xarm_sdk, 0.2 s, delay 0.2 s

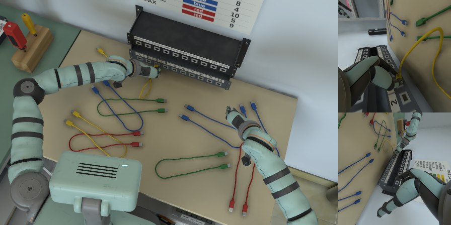R 533 -271 244, 63 -23 -74, 35 94 0, 60, tips 13 -11 103, 13 88 104, 5 37 62. L 689 79 105, 73 0 -69, -2 100 -2, 3, tips 14 -28 104, 13 -49 105, 6 -37 53. Base. Camera 30 -172 1219, 41 11 -91, 33 -94 3
right.set_servo_cartesian([533.4, -271.0, 244.1, 179.7, 42.0, 159.2])
right.set_gripper_position(634)
right.move_thumb(12.7, -10.5, 103.2)
right.move_index(13.0, 87.6, 104.3)
right.move_middle(4.9, 36.7, 62.3)
left.set_servo_cartesian([689.2, 79.0, 105.3, -178.6, 46.7, -178.0])
left.set_gripper_position(28)
left.move_thumb(13.9, -28.1, 103.8)
left.move_index(13.5, -49.2, 105.1)
left.move_middle(5.7, -37.3, 53.1)
base.move(0.0, 0.0, 0.0)

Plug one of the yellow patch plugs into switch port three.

right.set_servo_cartesian([533.5, -271.1, 243.9, 179.8, 42.0, 159.2])
right.set_gripper_position(632)
right.move_thumb(12.6, -10.3, 103.3)
right.move_index(13.7, 89.0, 104.3)
right.move_middle(4.8, 36.4, 62.4)
left.set_servo_cartesian([697.0, 81.5, 105.1, -178.6, 46.7, -177.9])
left.set_gripper_position(0)
left.move_thumb(16.9, -57.1, 89.8)
left.move_index(19.5, -20.2, 89.1)
left.move_middle(5.7, -37.3, 53.0)
base.move(0.2, -0.1, 0.0)
